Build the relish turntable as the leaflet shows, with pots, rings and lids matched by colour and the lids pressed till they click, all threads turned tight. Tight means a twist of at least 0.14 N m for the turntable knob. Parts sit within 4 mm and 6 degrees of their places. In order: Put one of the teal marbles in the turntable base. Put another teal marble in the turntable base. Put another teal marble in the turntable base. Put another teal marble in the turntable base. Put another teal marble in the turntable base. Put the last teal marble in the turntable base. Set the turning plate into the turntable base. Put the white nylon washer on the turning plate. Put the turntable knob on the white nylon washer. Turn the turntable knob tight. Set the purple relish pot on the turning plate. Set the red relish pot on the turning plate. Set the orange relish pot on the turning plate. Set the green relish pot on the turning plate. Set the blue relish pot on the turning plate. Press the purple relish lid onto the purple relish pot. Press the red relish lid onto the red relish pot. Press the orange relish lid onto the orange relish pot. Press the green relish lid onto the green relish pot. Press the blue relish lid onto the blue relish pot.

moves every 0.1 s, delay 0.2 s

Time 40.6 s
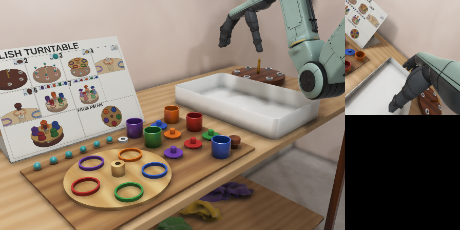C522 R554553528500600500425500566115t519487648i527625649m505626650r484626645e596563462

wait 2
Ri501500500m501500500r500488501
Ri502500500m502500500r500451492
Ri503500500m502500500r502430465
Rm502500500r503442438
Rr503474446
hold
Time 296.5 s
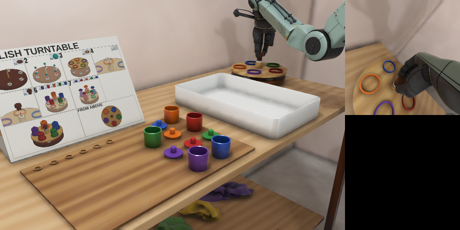C522 R595579621499600498567502574025t520533649i531576650m508578649r486552568e618549525

R501500500499524499500t501509498i500497499m500496499
R501500500499514499500t500503500i500499500m500499500
R501500500499506499500t500499500i500501500m500501500
R500501500500502500500
R500501500t500500499i500501500m500501500
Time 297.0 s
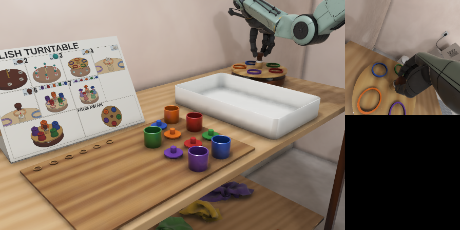C522 R595579621501600498590500543027t520532649i531577650m508579650r486552568e612540533

R500500500500500500500t500500499i500501500m500501500
Rt500497500i500504500m500504500
Rt500496500i500504500
hold
R500499500500498500500t500499500i500502500r500498504
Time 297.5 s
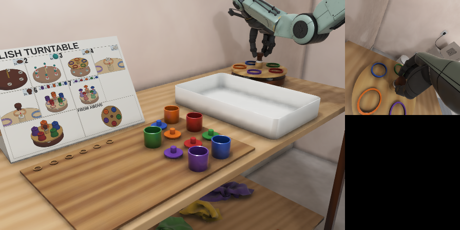C522 R595579621501600498591500542034t520528649i531581650m508582650r486552568e612540533

R500500500500496500500t500501500r500499506
R500500500500490501500i500501500r500499506
R500500500500483501500i500501500r500499506
R500500500500473501500r500498505
R500501499500465501500r500498505
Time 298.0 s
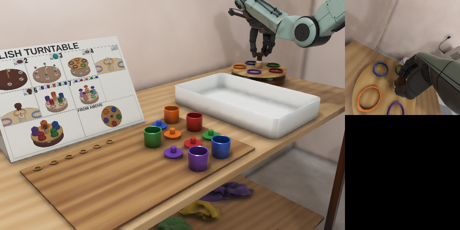C522 R595579621500600498583501556036t520528649i531583650m508583650r486550575e614544530

R500501499500461501500
R500500499500460501500
R500500499500461501500
R500500499500462502500
R500500500500462502500
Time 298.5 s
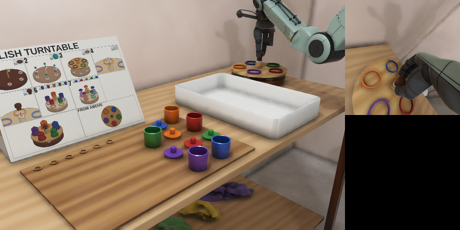C522 R595579620501600497525502597036t520528649i531584650m508583650r486548580e625555520

R501500500500462502500
R501500500500463502500
R500500500500463502500
R500500500500463502500
R501499500499463502500
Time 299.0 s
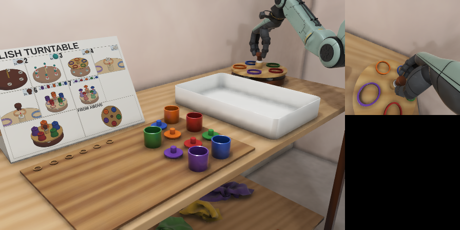C522 R595579620502600498461503592036t520528649i531584650m508583650r486548580e633557520

R501500500499462502500
R501500500499461502500
R501500500499461502500
R501499500499462502500
R501499500499463501500
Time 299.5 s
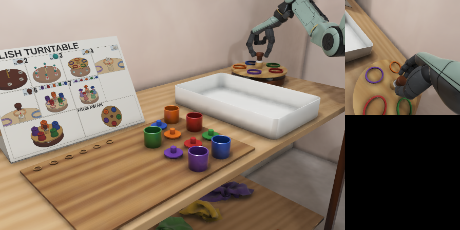C522 R595579620501600498406501535036t520528649i531584650m508583650r486548580e639548534

R500499500499465501500
R500499500499469501500
R501499500499472501500
R500499499499474501500t500503500i500498500m500498500
R500499500500477500500t500505500i500495500m500495500
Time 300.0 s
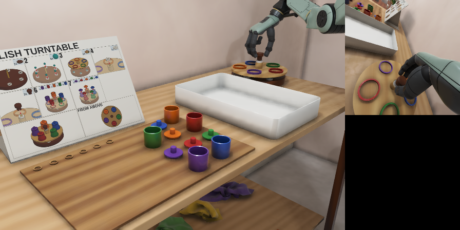C522 R596579620500600498404500472036t520528649i531584650m508583650r486548580e637530550

R500499500500480500500
R500499500500487500500t499504500i500495500m500495500
R500499500500494500500t499499500i500495500m500501500
R500499500500499500500t500504499i500499500m500498499r500500499
R500500500500504500500t500510498i499498499m500496498r500500497
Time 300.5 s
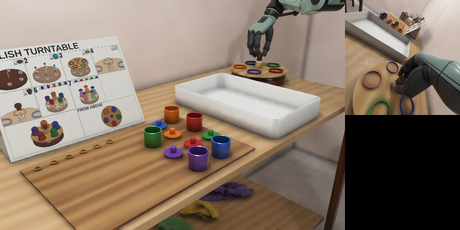C522 R596579620500600498417499444028t520531649i531577650m508579650r486548580e634515558

R500500500500511500500i499499499r500500496
R500500500500518499500i499498499m499495499r500500496
R500500500500523499500t501508498r500500496
R500500500500526500500r500500497
R499500500500527500500t501509498i500496499m500494498r500501497
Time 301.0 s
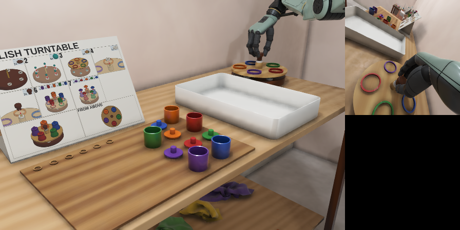C522 R596579620501600497407500462026t520533649i530578650m508580650r486548575e636524554

R499500500500529499500t501510498r500501497
R499500500501533499500t501511497i499495499r500501497
R499500500501536499500t501512497i499494499m500492498r500501497
R499500500500538499500
R499500500500539499500r500501498
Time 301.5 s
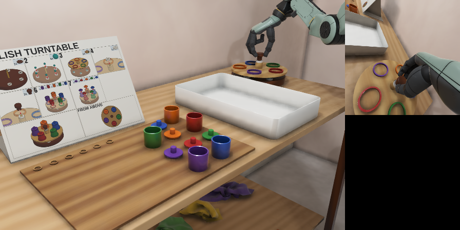C522 R595579620501600498404501526025t520534649i531577650m508579650r486549570e639546537

R500500500500538499500
R500500500500537499500t500513497r500502499
R500501500500537498500
R500501500500537498500
R500501500501537498500
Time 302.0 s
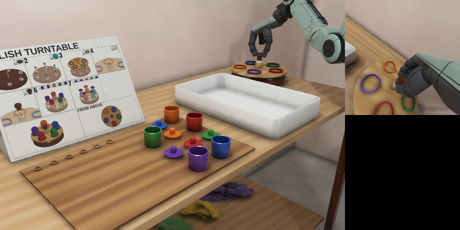C522 R595579620500600497446502584025t520533649i531576650m508578650r486552567e636556523

R500501500500537498500
R500501501500538499500
R500501501500538498500
R500500500500538498500
R501501501499538498500
